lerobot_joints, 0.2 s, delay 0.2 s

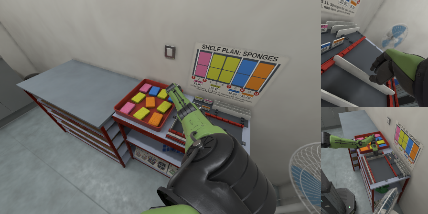R joints 34 43 35 -115 126, 315 -604 68, -21 2 -98, -95 -23 20, 13, tips 15 33 124, 24 61 126, 7 60 125, -10 40 66. Torso joints 814. Base. Head -49 46. Camera 103 -61 716, 46 -52 -72, -75 -66 0
{"j1.pos": 34.1, "j2.pos": 42.8, "j3.pos": 35.0, "j4.pos": -114.7, "j5.pos": 126.5, "grip.pos": 13, "thumb_x.pos": 15.4, "thumb_y.pos": 32.8, "thumb_z.pos": 124.2, "index_x.pos": 24.0, "index_y.pos": 61.0, "index_z.pos": 125.8, "middle_x.pos": 6.6, "middle_y.pos": 60.5, "middle_z.pos": 125.2, "ring_x.pos": -9.9, "ring_y.pos": 40.0, "ring_z.pos": 66.1, "t1.pos": 814.3, "forward.pos": 0.0, "left.pos": 0.0, "turn_left.pos": 0.0, "pan.pos": -48.7, "tilt.pos": 45.7}

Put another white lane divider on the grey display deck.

{"j1.pos": 31.3, "j2.pos": 45.0, "j3.pos": 37.6, "j4.pos": -112.4, "j5.pos": 123.9, "grip.pos": 13, "thumb_x.pos": 15.5, "thumb_y.pos": 33.2, "thumb_z.pos": 124.2, "index_x.pos": 24.0, "index_y.pos": 61.1, "index_z.pos": 125.8, "middle_x.pos": 6.6, "middle_y.pos": 60.6, "middle_z.pos": 125.2, "ring_x.pos": -9.8, "ring_y.pos": 39.8, "ring_z.pos": 66.1, "t1.pos": 814.4, "forward.pos": 0.1, "left.pos": 0.0, "turn_left.pos": 0.0, "pan.pos": -48.7, "tilt.pos": 45.7}
